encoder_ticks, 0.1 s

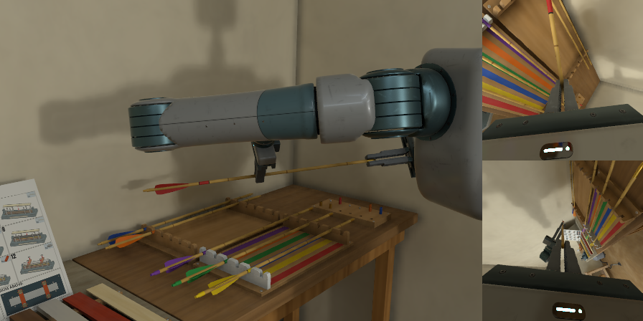R joints 13 20 0 116 94 -74 72, 541 -94 247, 24 97 -10, -52 4 -86, 9. L joints 78 58 -87 127 49 -64 -25, 625 226 210, 59 -22 -78, 77 -13 62, 7. Torso joints 824. Base. Camera -620 803 581, 90 -38 -23, -39 -92 0
2195,2277,2045,3372,3123,1210,2867,9,2934,2708,1062,3496,2602,1320,1767,7,824,0,0,2048

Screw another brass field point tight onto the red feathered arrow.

2199,2290,2032,3370,3130,1222,3293,0,2876,2732,1072,3540,2444,1355,1836,0,824,0,0,2048
